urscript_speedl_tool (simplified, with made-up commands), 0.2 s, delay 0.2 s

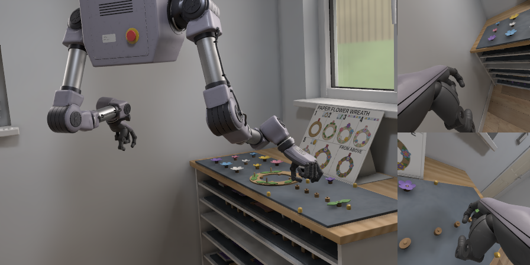R 342 460 1588, 0 100 0, 87 0 -49, 15, tips 15 25 109, 23 67 109, 5 43 74, -11 40 66, -27 38 59. L -330 364 1962, 0 100 0, -30 0 -95, 33, tips 15 -14 111, 24 -79 112, 5 -44 74, -11 -40 66, -27 -38 59. Base. Camera 519, -1 16 99, 100 7 0

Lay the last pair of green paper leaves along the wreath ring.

right: speedl(in_tool([-0.044, 0.113, 0.002, 0.00, -0.03, 0.73]), a=5)
right: rq_move(216)
right: set_thumb([0.000, 0.000, 0.000])
right: set_index([0.000, 0.000, 0.000])
right: set_middle([0.000, 0.000, 0.000])
right: set_ring([0.000, 0.000, 0.000])
right: set_little([0.000, 0.000, 0.000])
left: speedl(in_tool([0.000, 0.000, 0.000, 0.00, 0.00, 0.00]), a=5)
left: rq_move(168)
left: set_thumb([0.000, 0.000, 0.000])
left: set_index([0.000, 0.000, 0.000])
left: set_middle([0.000, 0.000, 0.000])
left: set_ring([0.000, 0.000, 0.000])
left: set_little([0.000, 0.000, 0.000])
set_base([0.000, 0.000, 0.00])
